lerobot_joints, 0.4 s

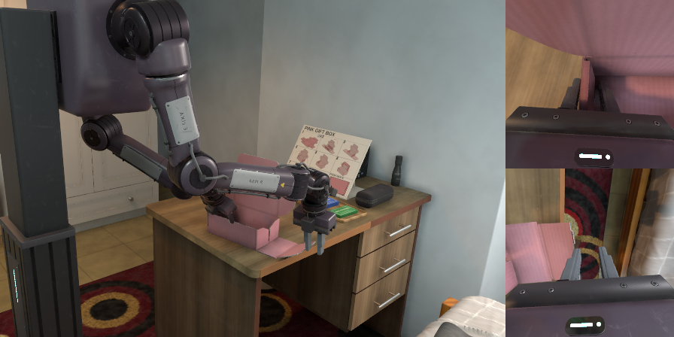R joints 11 2 12 70 -8 -71 -14, 526 -296 42, 17 3 -98, 17 -99 0, 28. L joints 13 2 -61 62 46 -52 26, 491 54 24, 58 25 -77, 16 -97 -20, 29. Torso joints 850. Base. Camera -387 -986 610, 66 69 -29, 73 -68 4
{"right_j1.pos": 10.7, "right_j2.pos": 1.6, "right_j3.pos": 12.2, "right_j4.pos": 69.9, "right_j5.pos": -8.3, "right_j6.pos": -71.2, "right_j7.pos": -14.2, "right_grip.pos": 26, "left_j1.pos": 13.2, "left_j2.pos": 2.5, "left_j3.pos": -61.4, "left_j4.pos": 61.6, "left_j5.pos": 46.3, "left_j6.pos": -52.2, "left_j7.pos": 26.2, "left_grip.pos": 27, "t1.pos": 849.8, "forward.pos": 0.0, "left.pos": 0.0, "turn_left.pos": 0.0}

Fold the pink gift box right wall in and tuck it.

{"right_j1.pos": 7.8, "right_j2.pos": -0.5, "right_j3.pos": 7.8, "right_j4.pos": 77.9, "right_j5.pos": -6.5, "right_j6.pos": -76.4, "right_j7.pos": -11.5, "right_grip.pos": 27, "left_j1.pos": 13.8, "left_j2.pos": 0.7, "left_j3.pos": -62.7, "left_j4.pos": 56.7, "left_j5.pos": 47.1, "left_j6.pos": -49.4, "left_j7.pos": 28.3, "left_grip.pos": 27, "t1.pos": 848.5, "forward.pos": 0.0, "left.pos": 0.1, "turn_left.pos": 0.0}
